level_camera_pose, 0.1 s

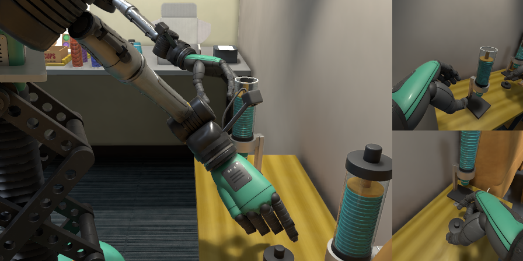R 143 377 504, 53 83 19, 32 1 -95, 41, tips 15 9 124, 15 85 125, 7 44 74, -10 40 66, -21 39 60. L 55 271 835, 19 70 -69, -95 31 5, 42, tips 15 -18 124, 21 -75 126, 4 -75 125, -12 -76 121, -27 -78 109. Camera 456, 1 39 92, 100 -1 0
R536594376553583519532501405041t500500500i500500500m500500500r500500500l500500500 L514568459519570431405531505042t500500500i500500500m500500500r500500500l500500500

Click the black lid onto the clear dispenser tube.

R536597375555581518531501405040 L514568459519570431405531505041i500501500
